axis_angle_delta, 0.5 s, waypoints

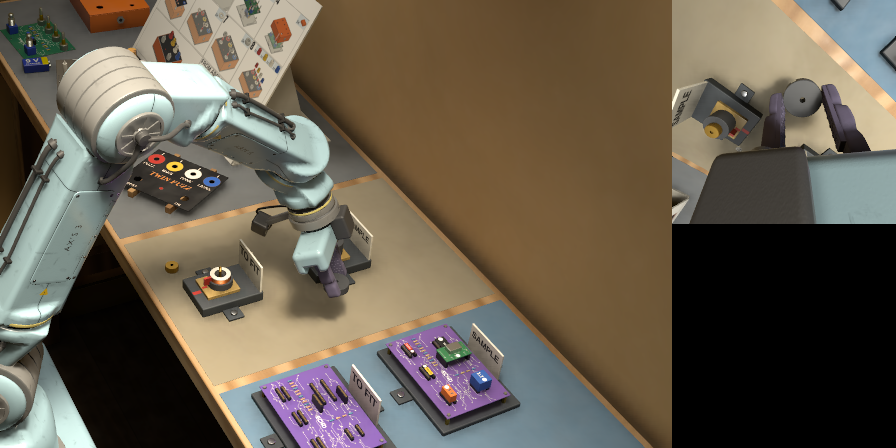R 536 -23 73, 31 -27 -91, -65 -76 1, 35. Camera -133 -1016 1057, 44 67 -60, 87 -49 9

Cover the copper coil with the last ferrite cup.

position: -10.8 9.4 1.8; rotation: -0.01 0.01 1.00 17.3; gripper: 2.5
